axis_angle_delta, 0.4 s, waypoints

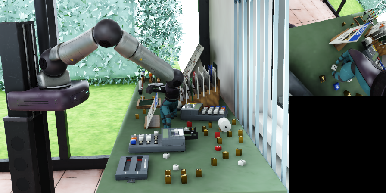R 499 132 28, 7 -14 -99, -47 87 -16, 17, tips 15 24 124, 15 68 126, 6 43 74, -10 40 66, -21 39 59. Base. Camera 828 -1436 501, -25 95 -21, 97 25 -5

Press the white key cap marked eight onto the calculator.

position: 0.0 0.0 -0.9; rotation: 0.45 -0.88 0.17 0.1; gripper: 0.9; thumb: -0.1 0.5 0.0; index: 0.0 -0.8 0.0; middle: 0.0 0.0 0.0; little: 0.0 0.0 0.0
base: 0.0 0.0 0.0
